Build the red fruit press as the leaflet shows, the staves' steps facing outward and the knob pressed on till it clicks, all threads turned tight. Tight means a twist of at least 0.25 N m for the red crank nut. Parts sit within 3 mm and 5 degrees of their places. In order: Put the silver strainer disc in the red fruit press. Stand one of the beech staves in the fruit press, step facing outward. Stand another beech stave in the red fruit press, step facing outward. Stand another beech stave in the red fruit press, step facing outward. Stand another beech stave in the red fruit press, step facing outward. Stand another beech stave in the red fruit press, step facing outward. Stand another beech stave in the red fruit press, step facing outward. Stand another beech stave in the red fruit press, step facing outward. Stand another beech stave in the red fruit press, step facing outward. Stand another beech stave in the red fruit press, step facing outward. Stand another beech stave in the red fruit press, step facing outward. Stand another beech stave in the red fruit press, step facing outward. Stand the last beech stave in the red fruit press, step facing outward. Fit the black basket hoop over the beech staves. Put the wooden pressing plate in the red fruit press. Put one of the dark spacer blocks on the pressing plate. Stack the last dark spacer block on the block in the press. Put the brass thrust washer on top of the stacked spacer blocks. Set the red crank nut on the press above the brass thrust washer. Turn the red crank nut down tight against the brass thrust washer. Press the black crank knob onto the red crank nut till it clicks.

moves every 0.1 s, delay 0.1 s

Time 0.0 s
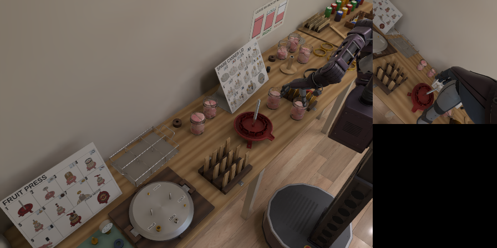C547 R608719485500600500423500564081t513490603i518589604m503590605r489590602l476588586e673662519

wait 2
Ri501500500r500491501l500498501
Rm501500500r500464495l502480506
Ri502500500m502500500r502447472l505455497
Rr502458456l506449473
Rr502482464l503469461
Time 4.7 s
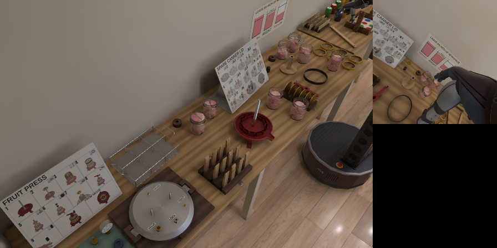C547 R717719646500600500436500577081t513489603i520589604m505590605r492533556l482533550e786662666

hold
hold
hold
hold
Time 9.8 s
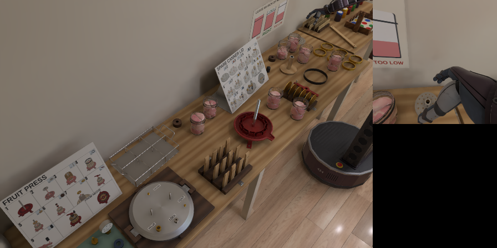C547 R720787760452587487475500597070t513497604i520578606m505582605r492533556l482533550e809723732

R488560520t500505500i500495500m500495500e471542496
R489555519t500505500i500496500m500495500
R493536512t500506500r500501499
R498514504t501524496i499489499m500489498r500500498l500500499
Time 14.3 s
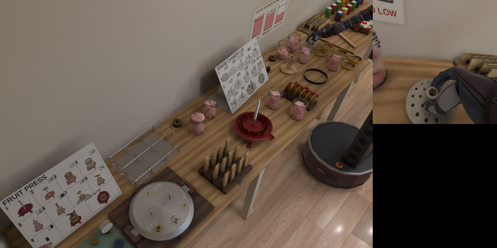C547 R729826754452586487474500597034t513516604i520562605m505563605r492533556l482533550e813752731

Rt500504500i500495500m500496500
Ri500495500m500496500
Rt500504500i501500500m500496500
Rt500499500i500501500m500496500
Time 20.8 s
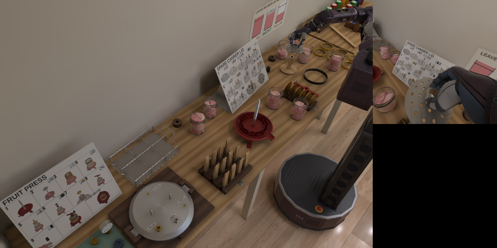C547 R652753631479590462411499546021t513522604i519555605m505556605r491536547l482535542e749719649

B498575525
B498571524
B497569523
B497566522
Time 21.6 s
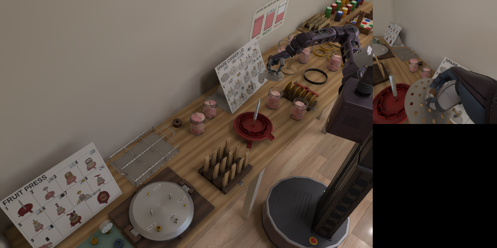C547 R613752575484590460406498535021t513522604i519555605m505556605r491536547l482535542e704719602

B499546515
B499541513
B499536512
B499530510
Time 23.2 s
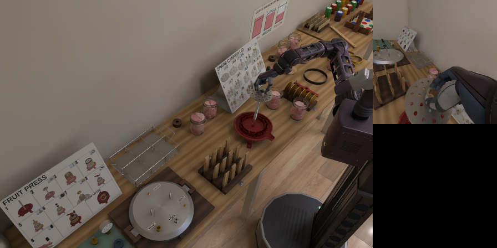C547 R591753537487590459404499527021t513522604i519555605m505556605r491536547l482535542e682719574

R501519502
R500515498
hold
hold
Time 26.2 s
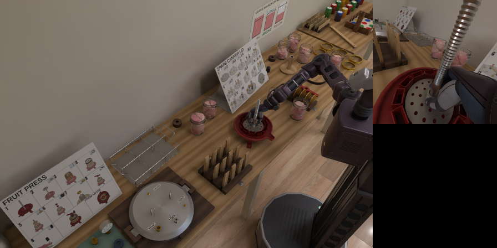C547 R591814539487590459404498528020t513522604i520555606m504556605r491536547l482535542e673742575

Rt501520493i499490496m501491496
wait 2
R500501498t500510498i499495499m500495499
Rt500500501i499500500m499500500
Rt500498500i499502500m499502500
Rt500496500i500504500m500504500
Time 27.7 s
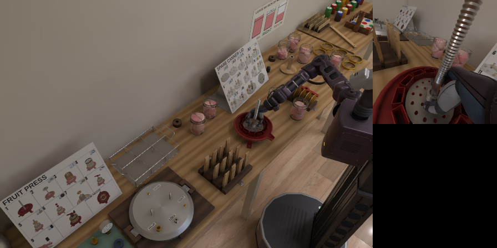C547 R591814539487590459404498528036t513515604i520564605m506564606r492534552l482533549e672743575

R500445499r500500502l500500501
R500438499
R500438498500500500500r500500501
R500437498r500500501
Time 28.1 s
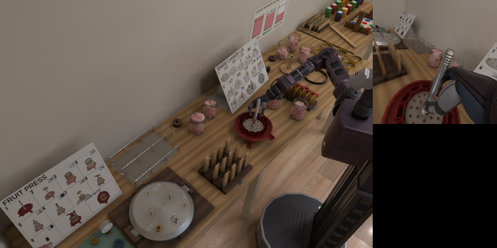C547 R591792539486590460404498528036t513515604i520564605m506564606r492534555l482533550e677733575

R500438499e512481498
R499438499e509480498
R497446490501502499500
R493462476504505497500
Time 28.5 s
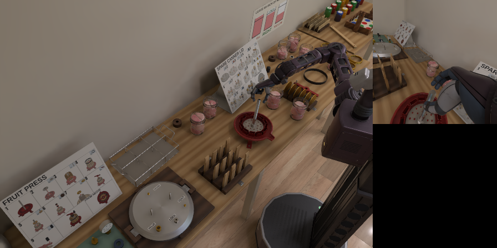C547 R591767539486590460404498529036t513515604i520564605m506564606r492534555l482533550e682725574

R488486462506508496500
R484508452508511495500
R483522446509513494500
R483527443509513494500e416478470
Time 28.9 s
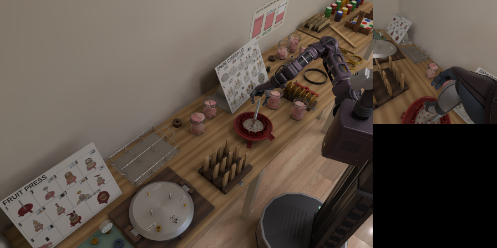C547 R586764524488595470408501540036t513515604i520564605m506564606r492534555l482533550e668715572

R483527443508513494500e414479456
R483527443509513494500e415473438
R483526443509513494500e424468420
R484526444509513494500e435477412
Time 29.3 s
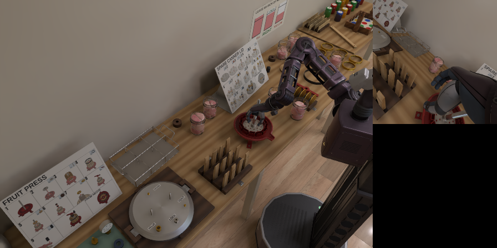C547 R580774505492598482416503555036t513515604i520564605m506564606r492534555l482533550e633706555

R484526444510513494500e446491407
R484526445509512494500e456516422
R487521455507510496500e468528445
R494511475
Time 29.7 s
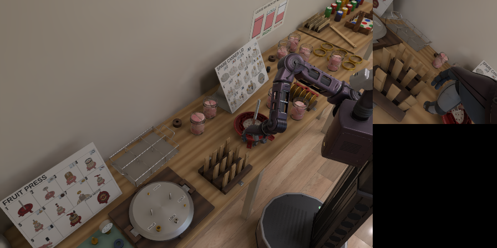C547 R573784483498600497428501569036t513515604i520564605m506564606r492534555l482533550e609702520

R500503493501501500500
hold
hold
hold
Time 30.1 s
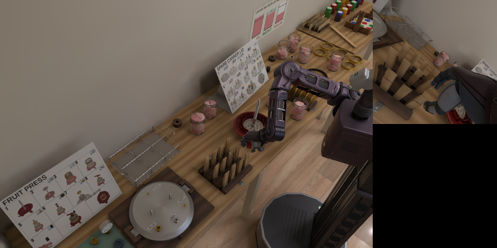C547 R571787477500600500431500573036t513515604i520564605m506564606r492534555l482533550e605707514

hold
Rt500504501i500495500m500494500
hold
Rt500504500i500495500m500494500
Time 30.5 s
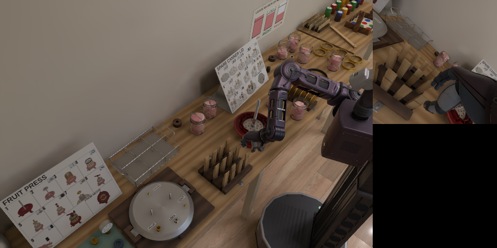C547 R571787477500600500431500572031t513517605i520561605m506560606r492534555l482533550e605707514

Rt500505500i500495500
Rt500505499i500498500m500497499r500500499l500500499
Rt499503500i500498500m500499500r500500501l500499500
Rt500504499i500498499m500498499r500500499
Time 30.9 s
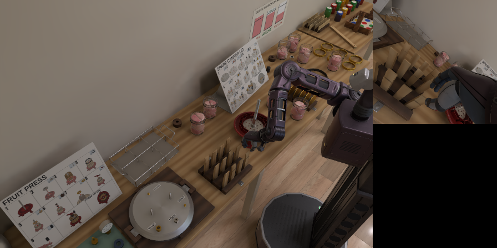C547 R571787477500600500431500572021t513522604i520556605m506556605r492534555l482533550e605707514

Rt500499500i500499500m499500500r500500501
R500505500t500499500m500501500
R500514501500499500500t500499500m500501500
R501521501e495517503
R501522500500499500500e494521501
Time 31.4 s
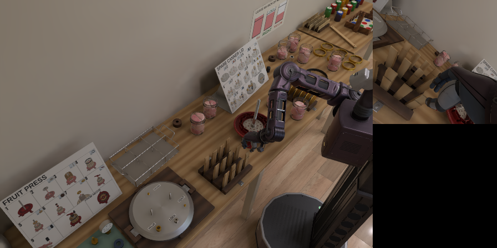C547 R571790477500600500431500572020t513523604i520556605m505556605r492534556l482532550e605709514

R501519500e495518501
R501517500
R501513499
hold
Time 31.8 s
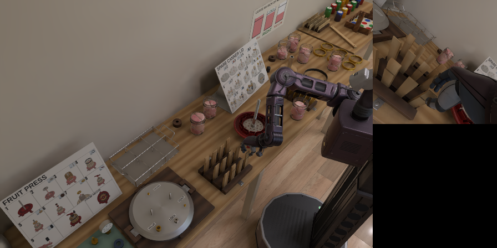C547 R571798477500600500430500572020t513523604i520555605m505556605r492534556l482532550e603716514

R500501499
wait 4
R501500500
R502500500
hold
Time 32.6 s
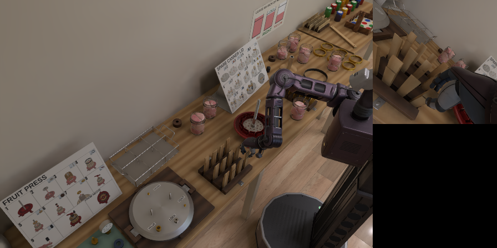C547 R571800477500600500430500572020t513523604i520555605m505556605r492534556l482532550e602717514

hold
hold
Rt500504500i500495500m500496500
hold
Rt500504500i500495500m500496500
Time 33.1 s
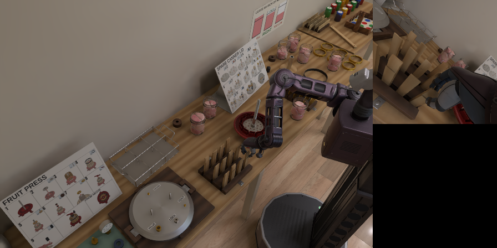C547 R572800477500600500430500572016t513525604i520553606m505554605r492534556l482532550e602718514

Rt500503500i500494500m500495500
Rt500503500i500495500
Rt500503500i500494499m500495500
Rt500503500i500494499m500495500
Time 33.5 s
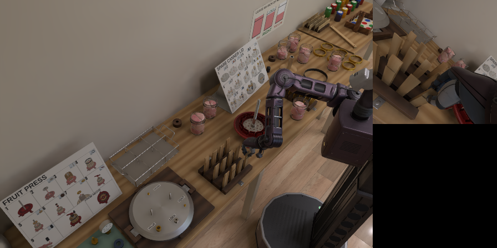C547 R572800477500600500430500572006t513529604i520547606m505548605r492534556l482532550e602717514

Rt500499500i500499500m500495500
Rt500501500i500499500m500499500
Rt500506498i499498499m500499499r500500498l501501499
R501487500m500500499l501501498
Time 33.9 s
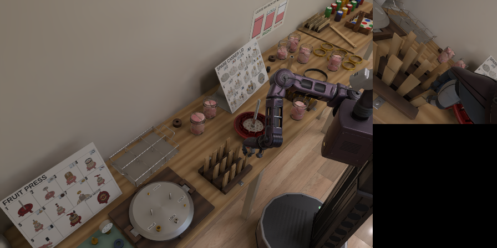C547 R572800477500600500430500572005t513527605i520545606m505545606r492534556l482532550e602717514

R501463502500499500500t500507498i499497499m500498499r500500497e510470506
R507452513500493500500t500505499l500500498e520451513
R518459531500485500500r500500498l500500498e532444528
R526473546500479500500e539457547
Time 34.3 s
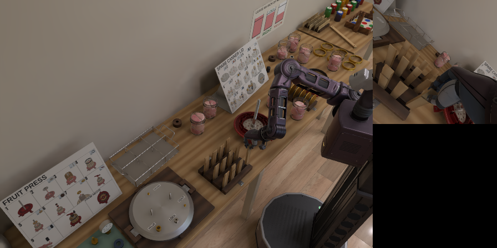C547 R573786481500600500426500567004t513529604i520545606m506546606r492534553l482533547e606707517

R529481554500476499500e546473562
R529486555500475499500r500501499e554489571
R530487555500475499500e567509581
R530487554500475500500e581529583
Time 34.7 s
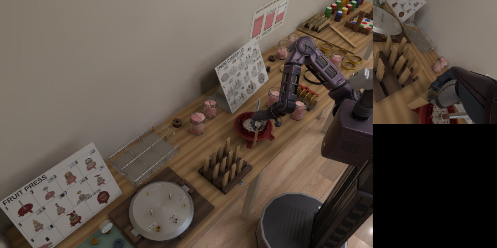C547 R583779500500600500409500542004t513529605i520545606m506546606r492534552l482533546e625694540

R530487554500475500500e593543574
R529487554501475500500e598551556
R529486555501475500500e599555537
R528491553501475500500e588553519
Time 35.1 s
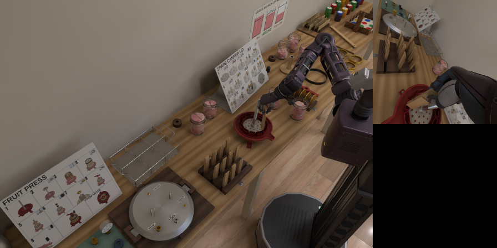C547 R597773525500600500400500504004t513529605i520545606m506546606r492535551l482533546e661709570

R526498549500477500500e569544505
R519510536501482500500e544530499
R510524518
R503527505
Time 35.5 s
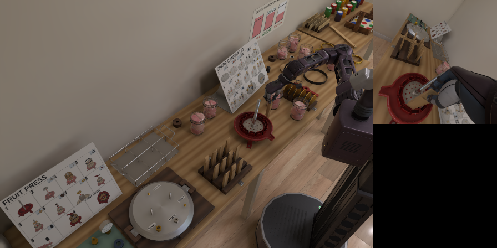C547 R606773542500600499403499478004t513529605i520545606m506546606r492535551l482533546e690727574

R499516500
R499504499
Rt501505499
hold
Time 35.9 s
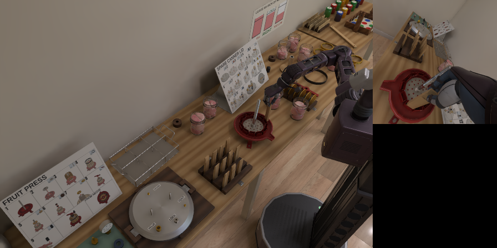C547 R607780543500600500403500475004t513529605i520545606m506546606r492535551l482533546e691729574

hold
hold
R499500499
hold
R499500499
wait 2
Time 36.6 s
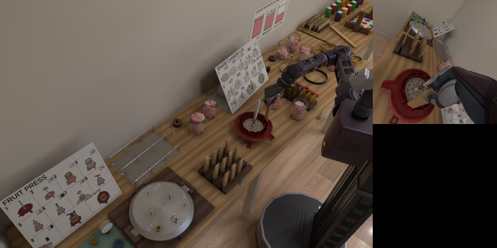C547 R607780543500600500403500475004t513529605i520545606m506546606r492535551l482533546e691729574

R498502498500501500500
R497504498500502500500
R498505498500502500500
R499505499
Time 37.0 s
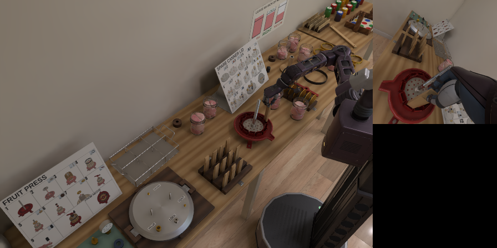C547 R606782543500600500403500477004t513529605i520545606m506546606r492535551l482533546e690729574

R500507499
R500508499
R500509499
R500510499
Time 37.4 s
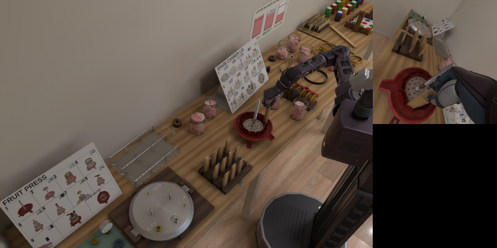C547 R606784543500600500403500478004t513529605i520545606m506546606r492535551l482533546e689729574

R501511499500501501500
R501510498
R501506498
hold
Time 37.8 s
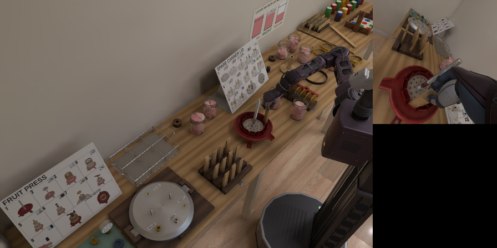C547 R606788543499600500402499478004t513529605i520545606m506546606r492535551l482533546e689730574

hold
Rt501504499i500498500
Rt500501500i500499500m500499500
Rt500499500i500501500m500501500
Rt500497500i500503500m500503500
Rt500495500i500505500m500506500
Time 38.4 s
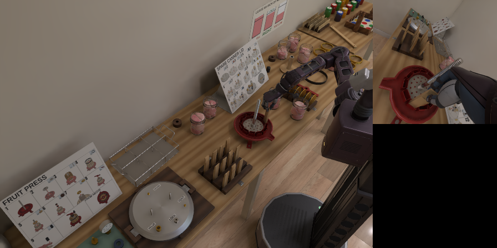C547 R606789543499600500402499478005t513528605i520545606m506546606r492535551l482533546e689731574

Rt500493500i500510500m500509500r500500502l500500501
Rt500497500
Rl500500503
Rr500500502l500499502
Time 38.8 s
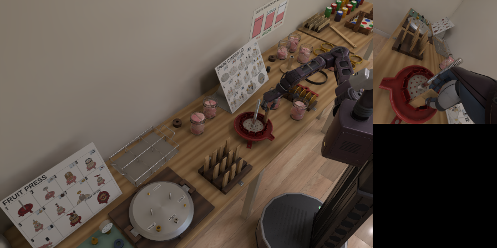C547 R606789543499600500402499478020t513522605i520554606m506555606r492534553l482533547e689731574

Rl500500501
Rl500500501
Rr500499501
R499495499i500499499
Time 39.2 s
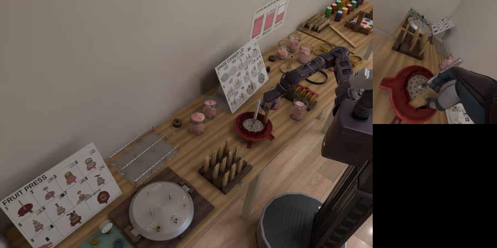C547 R606789543499600500402499478021t513523605i520556606m506556606r492534555l482533549e689731574

R499474499
R498453496
R493451483501504500500
R486465467500508500500
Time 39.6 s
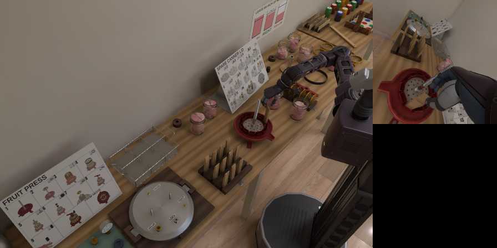C547 R606779543499600500402499479020t513523605i520555605m506556606r492533555l482533550e690729574

R479489453500511500500
R475508446500513500500
R473518443500514500500
R473520443499515500500
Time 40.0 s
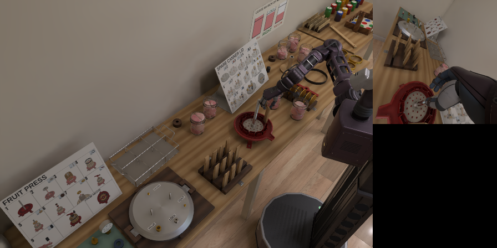C547 R600771529499600501401499490020t513523605i520555605m506556606r492533555l482533550e671719574

R473520443499516500500e412496467
R471520443499517500500e413487450
R466519451499522500500e423479439
R463517462500526500500e438479433
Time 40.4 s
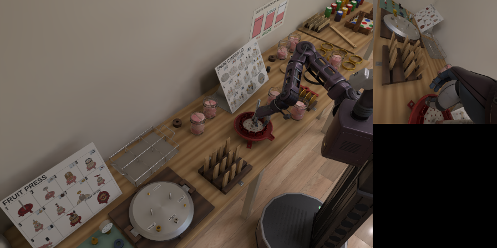C547 R587781504500600500401500515020t513523605i520555605m506556606r492533555l482533550e634715560

R462514472500529500500e451485433
R462512479500529501500e464489440
R462511483500529501500e471494442
R465510485500527500500e477503450
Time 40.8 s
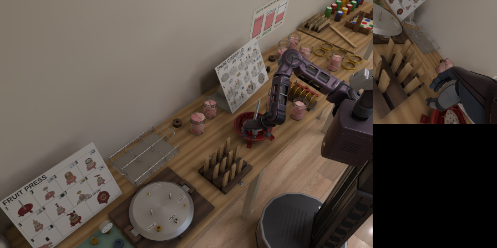C547 R571787491500600500414500551020t513523605i520555605m506556606r492533555l482533550e613708534

R477506489500517500500e486506469
R492502495500507501500
R500499500500501501500
R502499501
